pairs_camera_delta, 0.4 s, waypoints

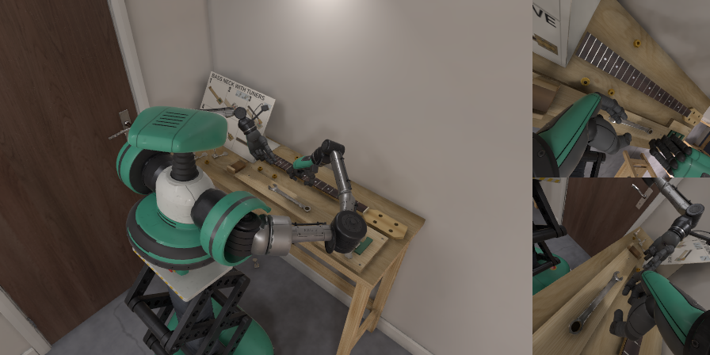R 132 21 1391, 1 75 66, -85 -34 41, 17, tips 17 25 107, 17 69 107, 6 44 74, -10 40 66, -21 39 59. L 25 -79 1469, 56 71 -42, -8 -47 -88, 25, tips 15 -27 124, 24 -67 125, 6 -67 126, -10 -40 66, -22 -39 59. Base. Camera 1890, 0 -76 -65

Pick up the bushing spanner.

R: position x=-15 y=+4 z=-1 rotation rx=+0.5 ry=+24.8 rz=+22.4 grip=-1 thumb thumb_x=+0 thumb_y=+0 thumb_z=+0 index index_x=+0 index_y=+0 index_z=+0 middle middle_x=+0 middle_y=-1 middle_z=+0 ring ring_x=+0 ring_y=+0 ring_z=+0 little little_x=+0 little_y=+0 little_z=+0 | L: position x=-31 y=+25 z=-4 rotation rx=-5.5 ry=-16.7 rz=+1.0 grip=-1 thumb thumb_x=+0 thumb_y=+0 thumb_z=+0 index index_x=+0 index_y=+0 index_z=+0 middle middle_x=+0 middle_y=+0 middle_z=+0 ring ring_x=+0 ring_y=+0 ring_z=+0 little little_x=+0 little_y=+0 little_z=+0 | base forward=+0 left=+0 turn_left=+0.0
